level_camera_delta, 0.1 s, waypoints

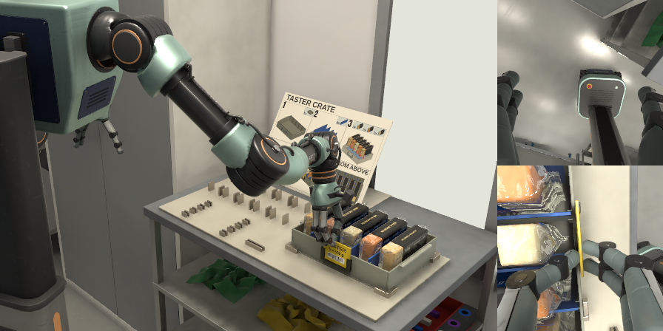R 208 752 1275, 14 96 -24, -71 -8 -70, 1, tips 0 -9 144, 12 9 146, -12 9 146. L -461 683 1720, -1 100 -1, 93 0 -36, 126, tips 0 75 145, 12 -74 147, -12 -74 147. Base. Camera 843, 0 40 92, 100 -1 0

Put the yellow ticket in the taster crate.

R492455496500500501538t500478502i500521500m500520500 L499500500501500499500 B500500500
